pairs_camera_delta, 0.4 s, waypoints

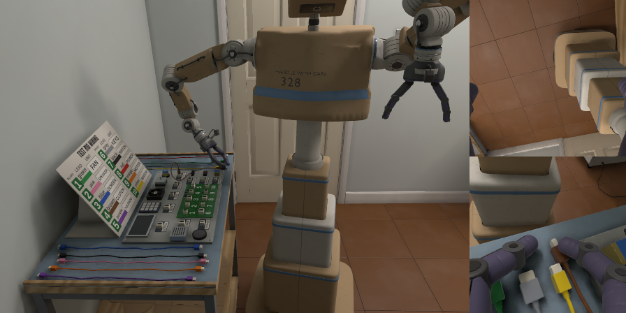R -44 32 1620, 66 74 -13, -45 25 -85, 18, tips 0 -17 146, 0 17 147. L 482 -109 966, 5 89 45, -96 -8 26, 126, tips 0 75 146, 0 -74 147. Base. Camera 772, -5 -89 -45

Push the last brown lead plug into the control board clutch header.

R: position x=-1 y=-1 z=-2 grip=-1 thumb thumb_x=+0 thumb_y=+0 thumb_z=+0 index index_x=+0 index_y=+0 index_z=+0 | L: position x=+0 y=+0 z=+0 | base forward=+0 left=+0 turn_left=+0.0
